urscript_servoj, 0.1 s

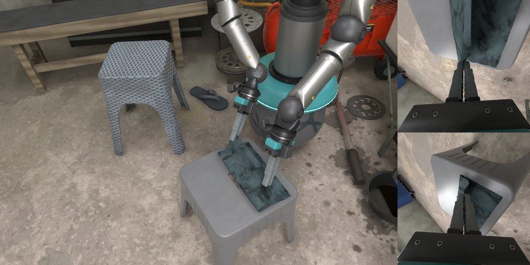R joints 43 2 -118 55 -2 -46 43, 410 32 366, 64 11 -76, -76 25 -60, 2. L joints 18 7 -9 51 -2 -40 86, 490 224 375, 49 11 -86, -85 27 -45, 2. Torso joints 20. Camera 962 473 1158, -45 -51 -73, -69 72 -8
servoj([0.7473, 0.0418, -2.0540, 0.9642, -0.0360, -0.8092, 0.7588]) # right
rq_move(249) # right
servoj([0.3168, 0.1166, -0.1633, 0.8963, -0.0387, -0.6962, 1.5097]) # left
rq_move(248) # left
set_torso([0.020])

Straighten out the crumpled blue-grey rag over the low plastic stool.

servoj([0.6930, -0.0148, -2.0867, 0.8814, -0.0617, -0.8181, 0.8061]) # right
rq_move(255) # right
servoj([0.3132, 0.1076, -0.1638, 0.8611, -0.0966, -0.7043, 1.5405]) # left
rq_move(246) # left
